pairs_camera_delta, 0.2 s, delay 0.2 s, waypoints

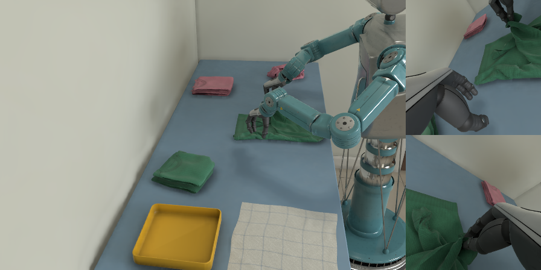R 318 -155 1930, 4 85 52, -71 -34 62, 0, tips 14 38 125, 21 50 125, 4 50 127. L 226 -11 1676, 5 86 51, 57 40 -72, 45, tips 15 -17 124, 21 -77 125, 4 -77 125. Base. Camera 966, -4 -86 -52

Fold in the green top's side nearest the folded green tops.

R: position x=-7 y=-5 z=-25 rotation rx=-0.2 ry=-3.9 rz=-2.3 thumb thumb_x=+6 thumb_y=+39 thumb_z=-20 index index_x=-3 index_y=-22 index_z=-12 middle middle_x=+1 middle_y=-15 middle_z=-8 | L: position x=+1 y=+1 z=-1 rotation rx=-0.1 ry=+0.3 rz=+0.2 grip=-1 thumb thumb_x=+0 thumb_y=+0 thumb_z=+0 index index_x=+0 index_y=+0 index_z=+0 middle middle_x=+0 middle_y=+0 middle_z=+0
